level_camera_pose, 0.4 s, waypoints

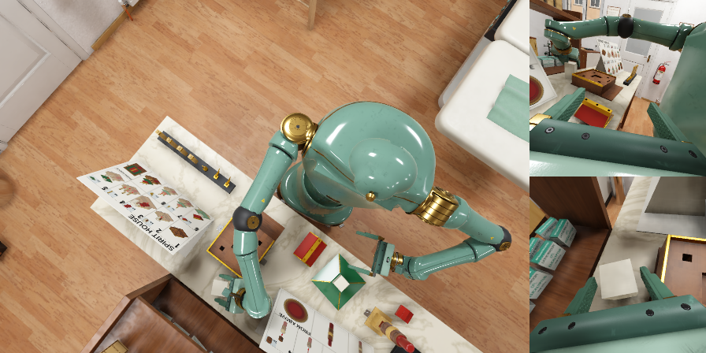R -163 1223 -224, -70 71 11, 17 1 99, 76. L 321 1147 -80, -95 7 29, 29 0 96, 110. Base. Camera 2166, 0 99 16, 100 0 0
R459806194430571511517501599076 L580787230405507529529500596110 B500500500

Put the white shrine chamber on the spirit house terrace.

R456813195430571511516501599076
